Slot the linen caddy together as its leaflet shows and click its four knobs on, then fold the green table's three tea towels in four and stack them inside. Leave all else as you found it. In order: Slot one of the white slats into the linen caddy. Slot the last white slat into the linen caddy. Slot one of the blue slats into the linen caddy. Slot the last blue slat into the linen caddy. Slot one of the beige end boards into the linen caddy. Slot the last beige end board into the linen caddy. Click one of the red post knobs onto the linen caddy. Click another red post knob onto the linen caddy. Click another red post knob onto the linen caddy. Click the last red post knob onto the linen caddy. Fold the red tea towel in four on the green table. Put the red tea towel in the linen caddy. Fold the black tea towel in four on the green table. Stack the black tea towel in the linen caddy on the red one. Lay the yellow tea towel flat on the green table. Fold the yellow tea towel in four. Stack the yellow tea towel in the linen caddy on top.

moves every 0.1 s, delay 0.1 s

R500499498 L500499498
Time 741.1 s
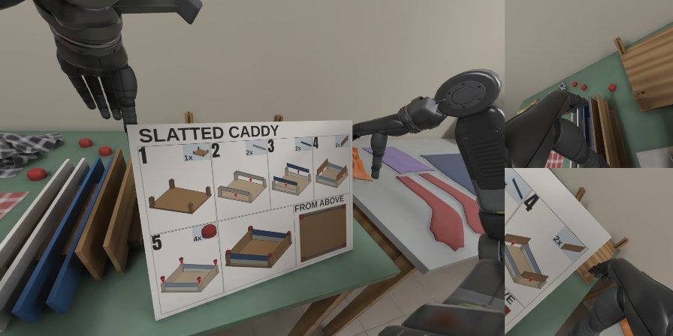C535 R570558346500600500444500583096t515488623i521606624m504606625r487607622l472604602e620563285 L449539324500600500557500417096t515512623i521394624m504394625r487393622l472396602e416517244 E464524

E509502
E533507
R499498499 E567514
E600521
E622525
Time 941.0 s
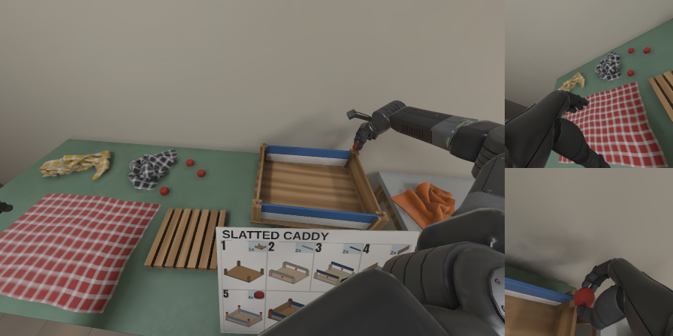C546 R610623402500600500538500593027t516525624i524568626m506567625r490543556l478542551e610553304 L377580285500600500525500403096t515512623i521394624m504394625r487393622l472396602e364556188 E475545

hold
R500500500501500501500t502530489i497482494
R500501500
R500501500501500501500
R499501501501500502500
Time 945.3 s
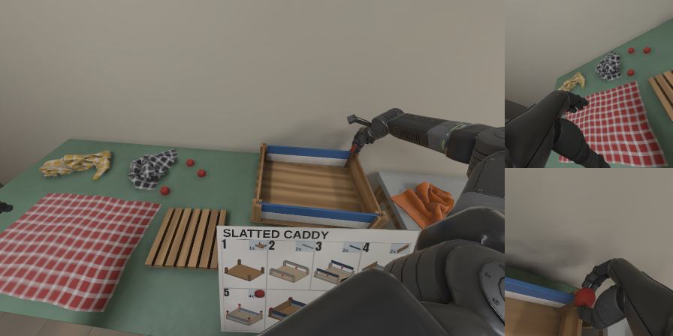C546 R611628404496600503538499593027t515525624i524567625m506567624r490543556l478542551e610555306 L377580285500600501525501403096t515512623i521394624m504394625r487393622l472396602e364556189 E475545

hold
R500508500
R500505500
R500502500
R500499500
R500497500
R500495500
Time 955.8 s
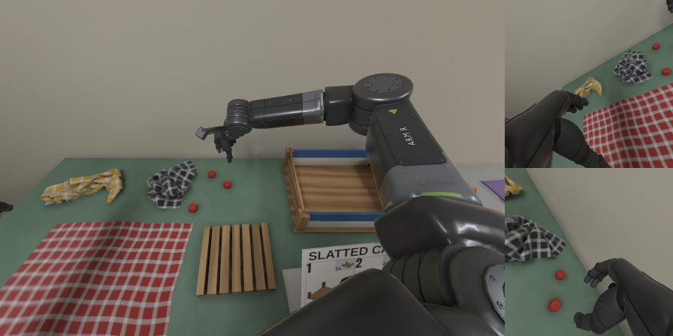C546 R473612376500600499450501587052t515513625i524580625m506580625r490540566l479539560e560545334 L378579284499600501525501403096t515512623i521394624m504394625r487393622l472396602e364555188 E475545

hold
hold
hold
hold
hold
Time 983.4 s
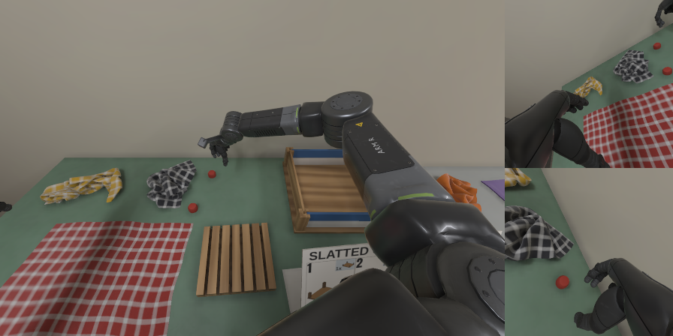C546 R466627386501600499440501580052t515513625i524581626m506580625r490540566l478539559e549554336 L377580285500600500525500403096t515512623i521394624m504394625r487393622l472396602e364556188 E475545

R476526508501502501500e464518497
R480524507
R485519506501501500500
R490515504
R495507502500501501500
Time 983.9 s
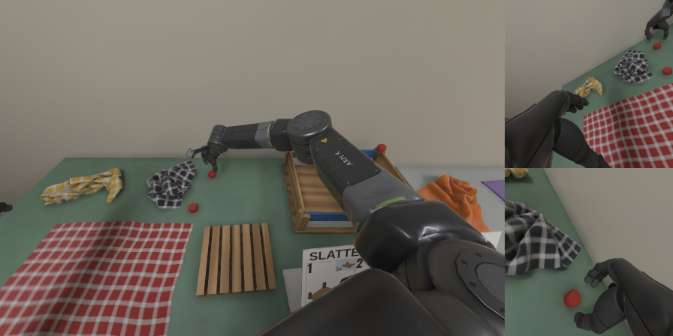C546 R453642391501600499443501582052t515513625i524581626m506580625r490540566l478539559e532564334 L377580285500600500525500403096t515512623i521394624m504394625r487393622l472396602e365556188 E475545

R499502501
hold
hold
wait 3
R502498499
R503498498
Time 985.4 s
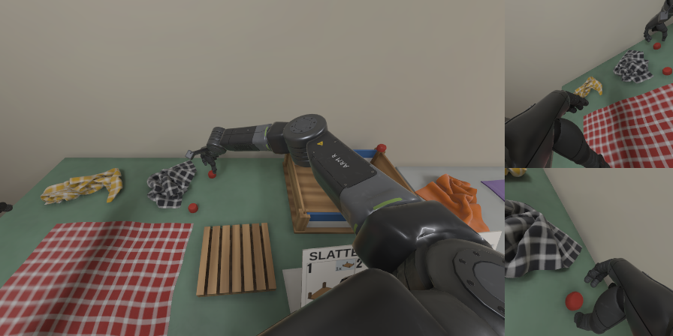C546 R453643391500600499443501582052t515513625i524581626m506580625r490540566l478539559e530566334 L377580285500600500525500403096t515512623i521394624m504394625r487393622l472396602e365556188 E475545

R501505499
R501505500501500500500
R501504500
R501505499
R501504499
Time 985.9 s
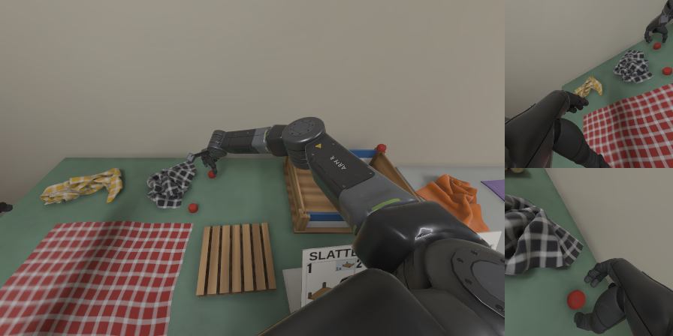C546 R453646391500600500443500582052t515513625i524581626m506580625r490540566l478539559e530568333 L377580285500600500525500403096t515512623i521394624m504394625r487393622l472396602e365556188 E475545

R502505499
R502505500
R501505500
R501504500
R502504499
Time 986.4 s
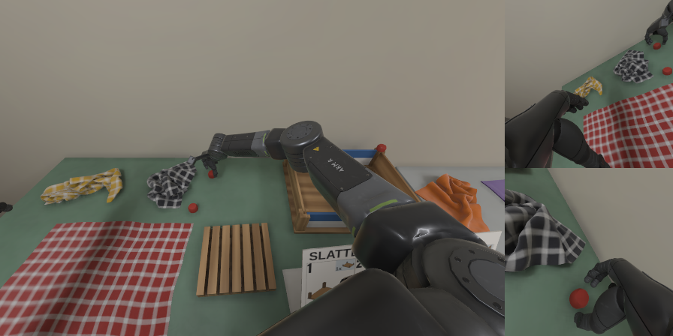C546 R453649391500600500443500582052t515513625i524581626m506580625r490540566l478539559e529570333 L377580285500600500525500403096t515512623i521394624m504394625r487393622l472396602e365556188 E475545

R502504500
R502505500
R501505499
R501503499
hold
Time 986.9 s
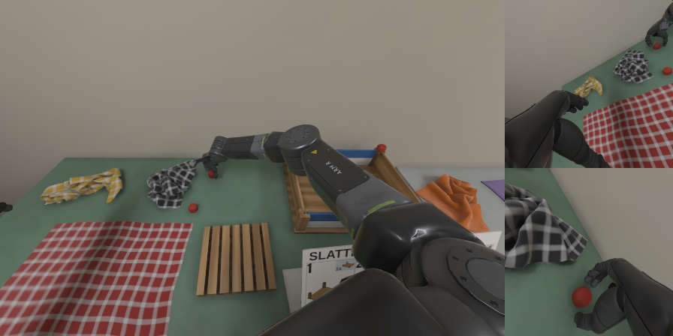C546 R453652391500600500443500582052t515513625i524581626m506580625r490540566l478539559e528572332 L377580285500600500525500403096t515512623i521394624m504394625r487393622l472396602e365556188 E475545

hold
Rt500502500i500498500m500497500
Rt500505500i500495500m500495500
Rm500495500
Rt500505500i500494500m500495500
Rt500504500i500493500m500495500
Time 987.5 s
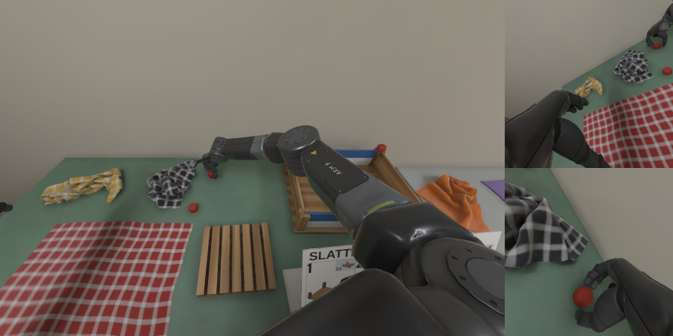C546 R453653391500600500443500582043t515517625i524576626m506576625r490540566l478539559e528572332 L377580285500600500525500403096t515512623i521394624m504394625r487393622l472396602e365556188 E475545

Rt500504500i500493500m500495500
Rt500504500i500493500m500495500
Rt500505500i500493500m500495500
Rt500505500i500497500m500495500
Rt500500499m500494500
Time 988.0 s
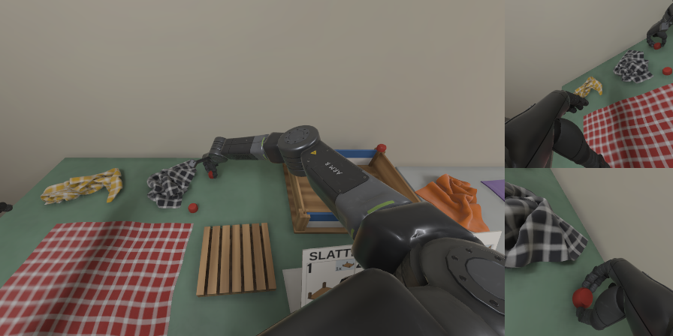C546 R453653391500600500443500582031t515522625i524568626m506568626r490540566l478539559e528572332 L377580285500600500525500403096t515512623i521394624m504394625r487393622l472396602e365556188 E475545

Rt501506499i499494499m500497499
Rt502519496i499488497m500493497r500500498l501500498
Rt502526493i498486496m500491496r500500497
Rt502526493l501501497
Rt503526493i498485496m499490496r500500497
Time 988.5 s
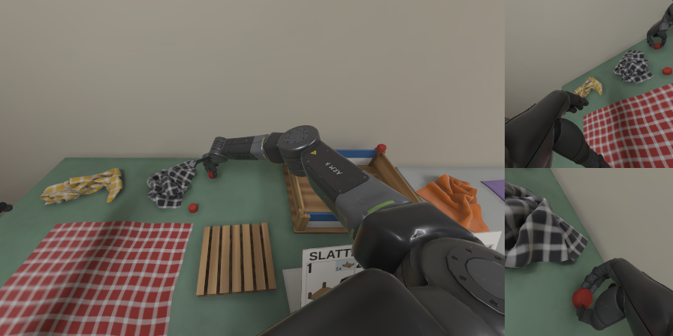C546 R453653391500600500443500582028t514523624i524566626m506566625r490540564l479539558e528572332 L377580285500600500525500403096t515512623i521394624m504394625r487393622l472396602e365556188 E475545

Rt503526492i498484495r500500497l500500498
Rt504527492m499489496r500500497l500500498
Rr500500497l500500498
Rt504527492i497483495m500489496r500500497l500501498
Rt504528491i497483494l500501498
Rt504529491r500501498l500501498
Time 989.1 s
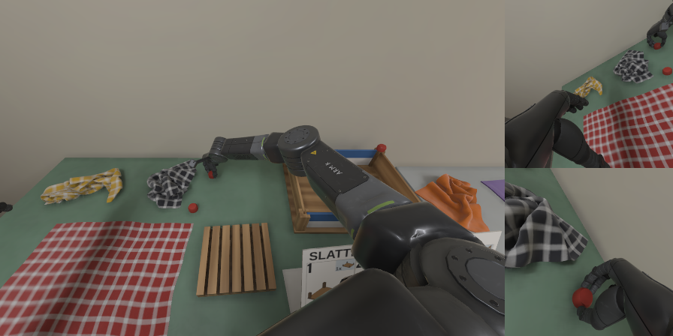C546 R453653391500600500443500582027t514523625i525566626m505565625r490540559l479541553e528572332 L377580285500600500525500403096t515512623i521394624m504394625r487393622l472396602e365556188 E475545

Rt504530490i496482494m500489495l500501498
R501493500r500501498
R501486499t504531490m500488495r499501499
R501477499t505531489i497481493
R502472499t505532489r499502499e506481505
R506466500500502500500i497480493e509477506
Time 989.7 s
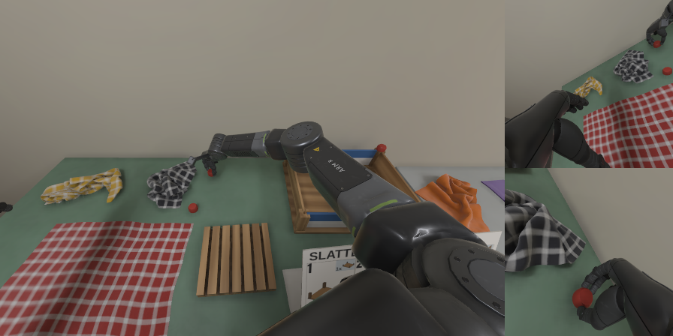C546 R453648391500600500443500582027t514524625i524566626m505565625r490541557l478542551e530570333 L377580285500600500525500403096t515512623i521394624m504394625r487393622l472396602e365556188 E475545

R510465500500504500500t504533488m501487495e514476505
R519468502500505500500e520478505
R528473502500506500500
R534478503500506500500
R535482503499505500500
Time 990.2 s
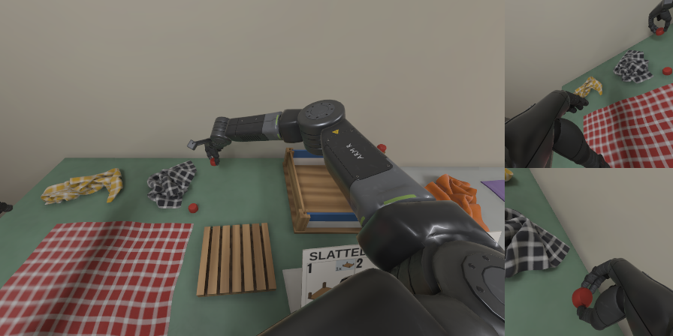C546 R458633392500600501448500586027t514524624i525566626m506565625r490543556l478542551e539558336 L378580285500600500525500403096t515512623i521394624m504394625r487393622l472396602e365556188 E475545

R537484503499504500500
R537486503500504500500e530489499
R537488504500505500500e529488497
R538489504500506500500
R539491504499507500500
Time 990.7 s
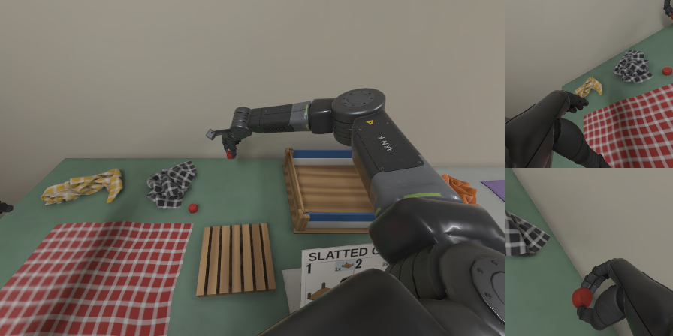C546 R476625394500600501456499590027t514524624i525566626m507565625r490543556l478542551e555552335 L377580285500600500525500403096t515512623i521394624m504394625r487393622l472396602e364556188 E475545

R538490505499507500500
R538492506500508500500
R538493507500508500500
R539493508500508500500e522495493
R537493508500508500500t506533488i496479493
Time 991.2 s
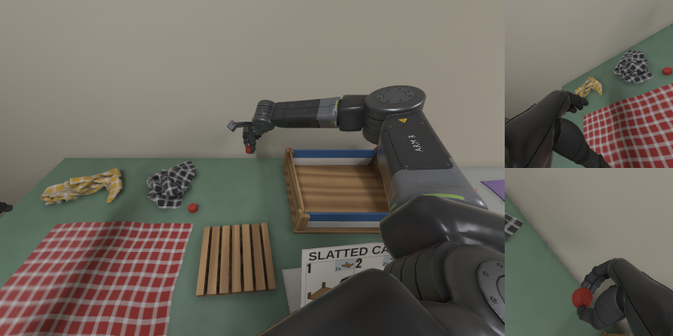C546 R498620397500600500470500595027t514524624i525566626m507565625r490543556l478542551e570550332 L377580285500600500525500403096t515512623i521394624m504394625r487393622l472396602e364556188 E475545

R538494508500508500500
R538495507500508500500
R539496508500508500500
R538497508500508499500e516497492
R538498508500509499500
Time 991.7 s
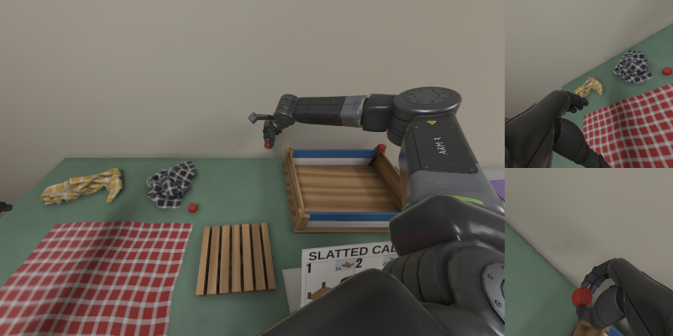C546 R518617401500600500484500599027t516524624i525567626m507565625r490543556l478542551e581549328 L377580285500600500525500403096t515512623i521394624m504394625r487393622l472396602e364556188 E475545

R537499507500509500500
R534505506500507500500
R529511505500506500500
R521512504500504500500
R515509502500503500500
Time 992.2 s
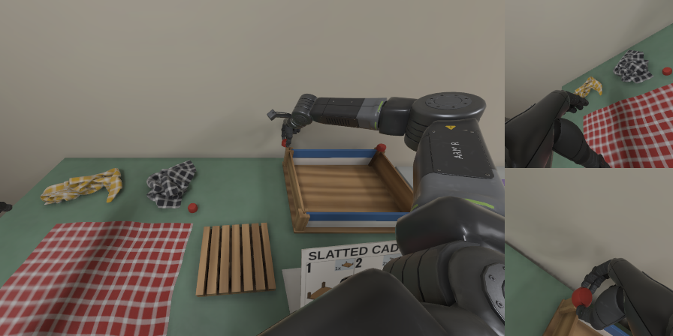C546 R536619405500600500498500600027t516524624i525567626m507565625r490543556l478542551e588550324 L377579285500600500525500403096t515512623i521394624m504394625r487393622l472396602e364556188 E475545

R508504500
hold
hold
hold
R500499500
Rt503532488
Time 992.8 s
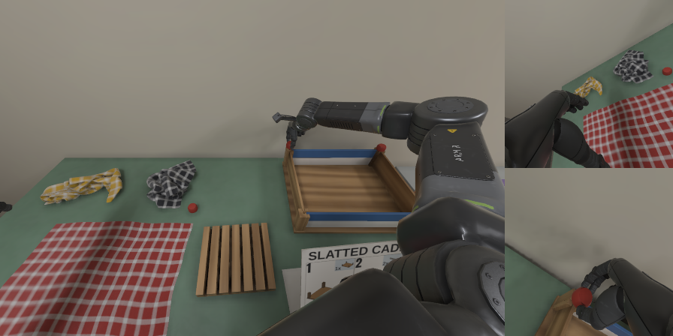C546 R540622406500600500501500600027t516524624i525567626m507565625r490543556l478542551e589551323 L377579285500600500525500403096t515512623i521394624m504394625r487393622l472396602e364556188 E475545

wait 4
R500499499
hold
hold
R500499499
hold
R500500499
hold
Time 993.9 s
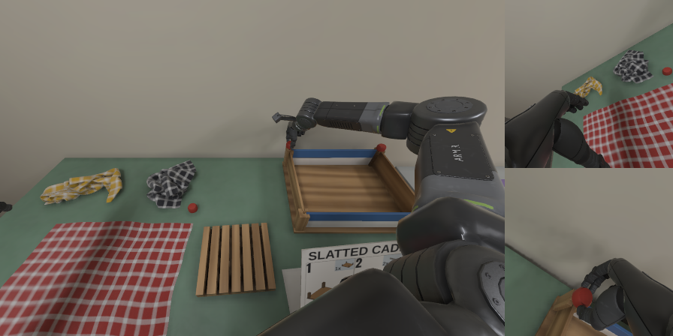C546 R540622406500600500501500600027t515524624i525567626m507565625r490543556l478542551e589551323 L377580285500600500525500403096t515512623i521394624m504394625r487393622l472396602e364556188 E475545

R501501499
R501501499
R501501499
R501501500
R501501500
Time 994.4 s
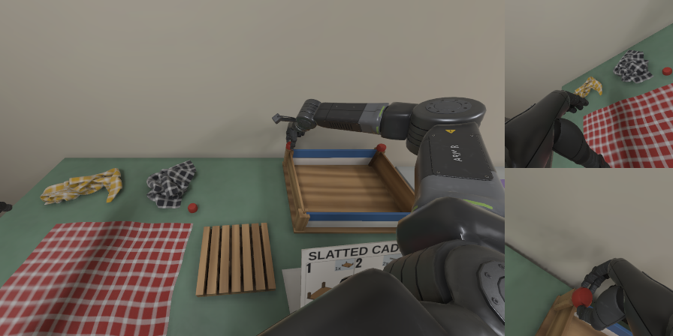C546 R540623406500600500501500600027t515524624i525567626m507565625r490543556l478542551e589551323 L377580285500600500525500403096t515512623i521394624m504394625r487393622l472396602e364556188 E475545

R501501499
R500501499
R500501499
R500502499
R500502499
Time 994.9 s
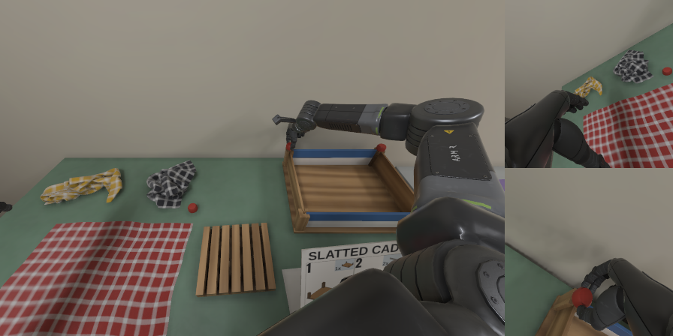C546 R540624406500600500501500600027t515524624i525567626m507565625r490543556l478542551e589552323 L377579285500600500525500403096t515512623i521394624m504394625r487393622l472396602e364556188 E475545

R500503498t505532489i496478492
R500502498
R500502498
hold
R500501499
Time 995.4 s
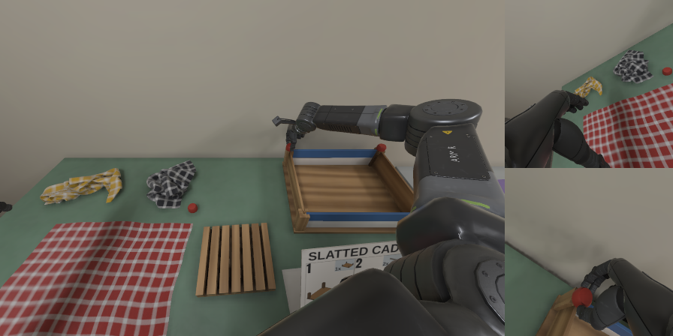C546 R540626406500600500501500600027t515524624i525567626m507566625r490543556l478542551e589552323 L377580285500600500525500403096t515512623i521394624m504394625r487393622l472396602e364556188 E475545

R500502499
R500503498
R500504498
R500499500500500500500
R500499499
hold
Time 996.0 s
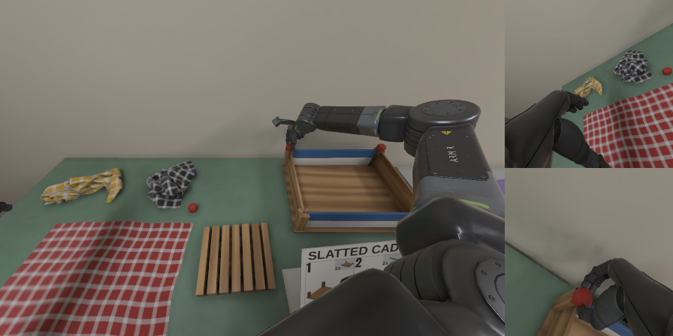C546 R540626406500600501501499600027t515524624i525566626m507565625r490543556l478542551e589553324 L377579285500600500525500403096t515512623i521394624m504394625r487393622l472396602e364556189 E475545

hold
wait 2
Rt505534487i495477491m499486494
R500502498t506537486i495475491m499485493
R500505498t506537485m499484493
R501507498
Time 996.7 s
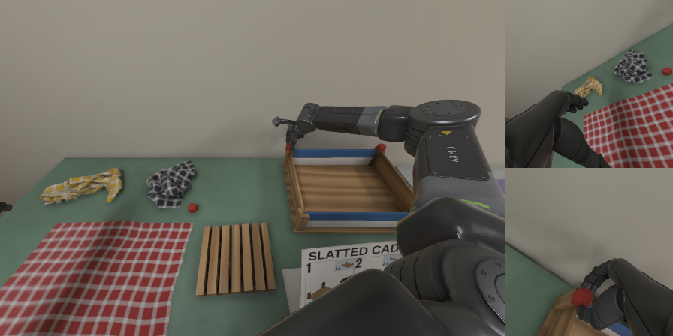C546 R540626406500600501501499600027t515524624i525566626m506565625r490543556l478542551e589553324 L377579285500600500525500403096t515512623i521394624m504394625r487393622l472396602e364556188 E475545

R501508498499500500500
R501509499
R500510499
hold
R501511498
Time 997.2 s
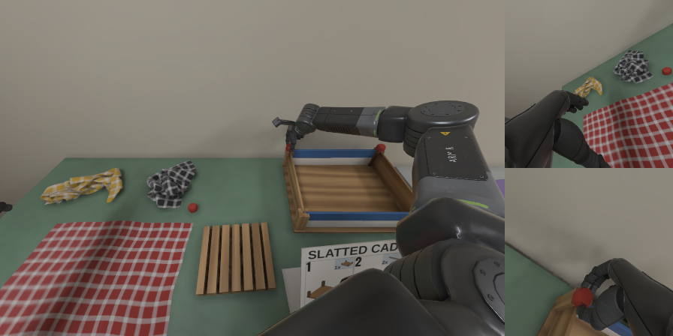C546 R540626407500600501501499600026t516524624i525566626m506565625r490543556l478542551e589553325 L377579285500600501525501403096t515512623i521394624m504394625r487393622l472396602e364556189 E475545

hold
R500511498
Rt503537486i496478492m500484493
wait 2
R500510498
R500508498
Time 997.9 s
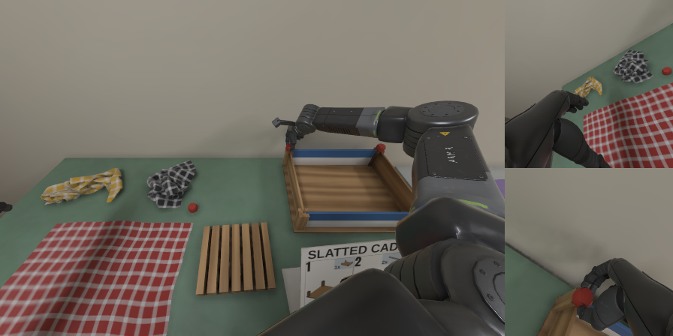C546 R540627407500600502501498600026t514524624i526566626m506565625r490543556l478542551e588553325 L377579285500600501525501403096t515512623i521394624m504394625r487393622l472396602e364556189 E475545

R500505498
R500502498
R500499498
R500496499
R500494499
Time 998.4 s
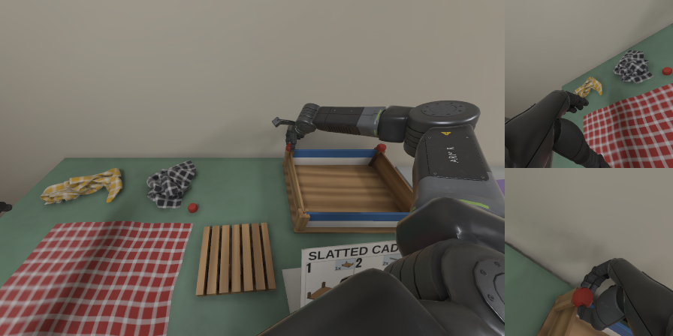C546 R540626406500600501501499600026t514524624i526566626m506566625r490543556l478542551e589553324 L377579285500600500525500403096t515512623i521394624m504394625r487393622l472396602e364556188 E475545

R500493498
R500493498
hold
R500495499
hold
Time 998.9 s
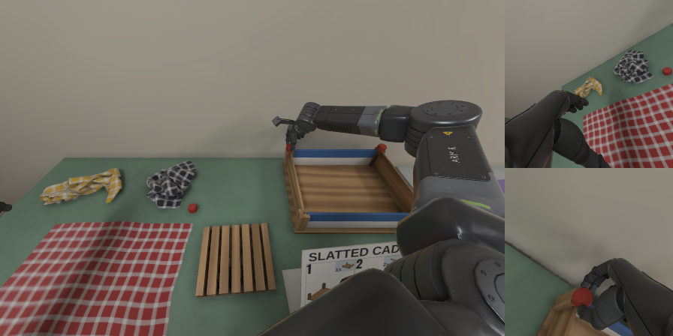C546 R540626405500600500501500600027t514525624i526566626m507566625r490543556l478542551e589553323 L377579284500600500525500403096t515512623i521394624m504394625r487393622l472396602e364555188 E475545

R500496498
hold
hold
R500498498
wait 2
Rt505536486m499482492
Rt504527492i496484495m499487495
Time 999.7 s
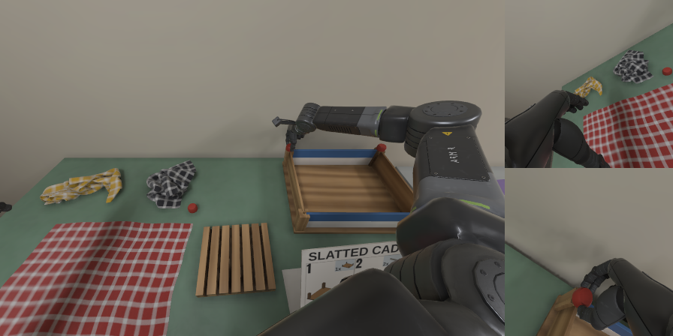C546 R540626406500600501501499600027t514524624i526566626m507566625r490543556l478542551e589553323 L377579285500600500525500403096t515512623i521394624m504394625r487393622l472396602e364556188 E475545

Rt501508499i499495499m500496499
Rt500499500i500501500m500501500
Rt500499500i500501500m500502500
Rt500499500i500502500m500502500
Rt500498500i500502500m500502500
Rt500495499i499506499m500505499r500499502l500499501
Rt501492499i498511498m500512499r500498504l501498503
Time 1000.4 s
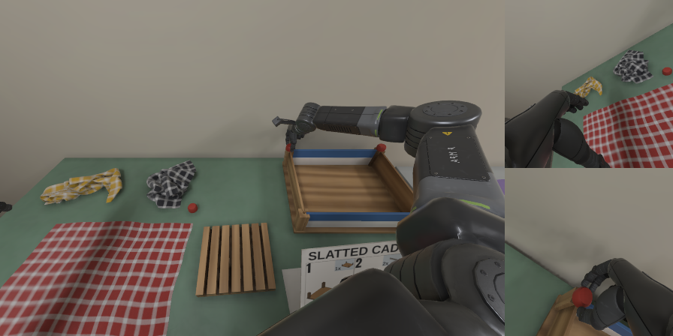C546 R540626406500600500501500600033t514522625i526570627m506570626r490543556l478542551e589553323 L377579285500600500525500403096t515512623i521394624m504394625r487393622l472396602e364556188 E475545

Rt501491500i498510499m500512500r500499503l501498506
Rt501494500m500506500r500499506l500500504
Rt500498500i499501500l500499502
Rr500499505l500500502
Rr500500502
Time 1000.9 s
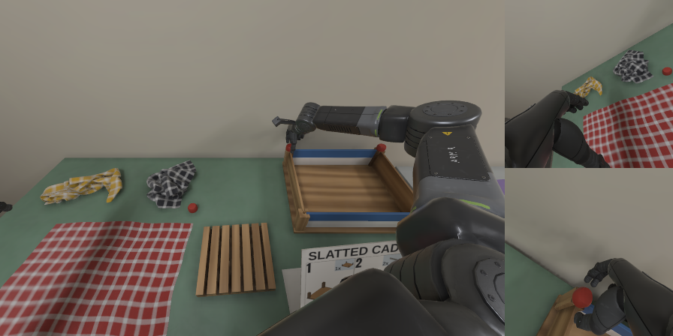C546 R540626406500600500501500600053t515513624i524581625m506581625r490541563l478540556e589553323 L377580285500600500525500403096t515512623i521394624m504394625r487393622l472396602e364556188 E475545

Rr500500502
Rl501500501
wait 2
R501492500l500499501
R501483500
R500474499
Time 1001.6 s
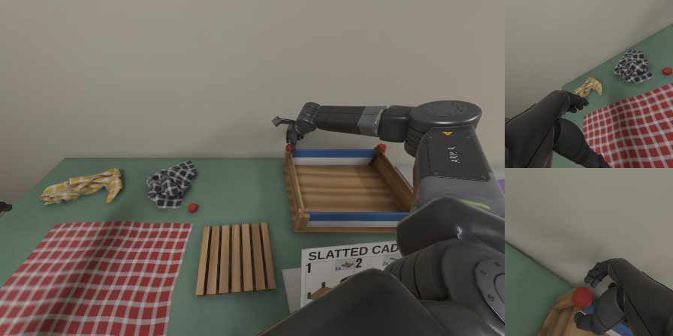C546 R540625406500600500501500600052t515513624i524580625m506580625r490540566l479539559e589553323 L377580285500600500525500403096t515512623i521394624m504394625r487393622l472396602e364556188 E475545

R498471498500499500500
R489477493500494500500
R479488488500489500500
R471494484500488500500
R467496482500489500500e493494504
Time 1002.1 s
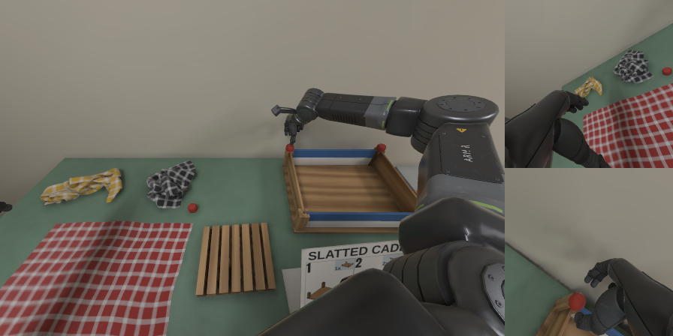C546 R536614404500600500493500600052t515513624i524580625m506580625r490540566l478539559e591550322 L377579285500600500525500403096t515512623i521394624m504394625r487393622l472396602e364556189 E475545

R465498481500490500500
R465497480500492500500
R466498480499492500500
R466498481499492500500
R466499481500491500500
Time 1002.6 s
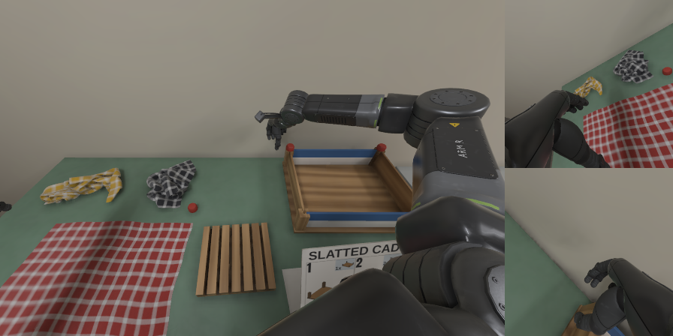C546 R520613395500600501477500597052t515513624i524580625m506580625r490540566l478539559e587548325 L377579285500600500525500403096t515512623i521394624m504394625r487393622l472396602e364556189 E475545

R466499480500491500500e486497507
R467500480500492501500e485495507
R467500480500492501500
R467502478500492500500
R467503479500492500500
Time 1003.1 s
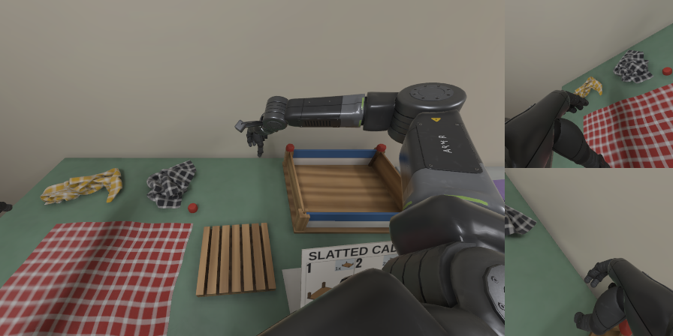C546 R500613384500600500461500592052t515513624i524580625m506580625r490540566l478539559e579547328 L377580285500600500525500403096t515512623i521394624m504394625r487393622l472396602e364556188 E475545

R467504479500492500500
R468505479500492500500
R468506479500492500500e478501507
R469506479500492501500e479500506
R469507479500492501500e477503506
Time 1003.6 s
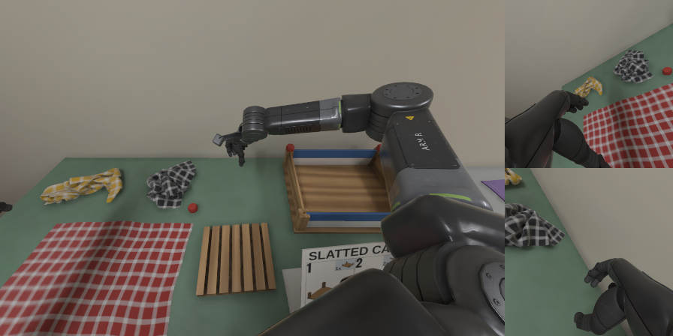C546 R482616373501600500448500585052t515513624i524580625m506580625r490540566l478539559e569548332 L377580285500600500525500403096t515512623i521394624m504394625r487393622l472396602e364556188 E475545

R469509479500492500500e475506506
R469510479500492500500e475506505
R469510479500492501500e475505504
R471512479500492500500
R470511479500492500500
